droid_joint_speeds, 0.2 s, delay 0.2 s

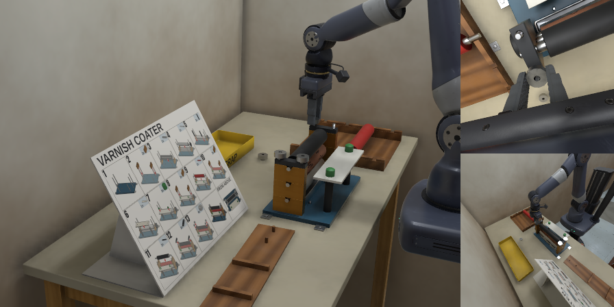R joints 17 26 92 0 62 -11, 460 -122 164, 1 0 -100, 11 99 0, 27. Torso joints 475. Base. Camera 14 1480 705, 37 -85 -37, -92 -40 2

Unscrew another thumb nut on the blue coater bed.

[0.00, -0.02, 0.02, -0.01, -0.03, -2.26, 1.00, 0.000, 0.000, 0.000, 0.00]
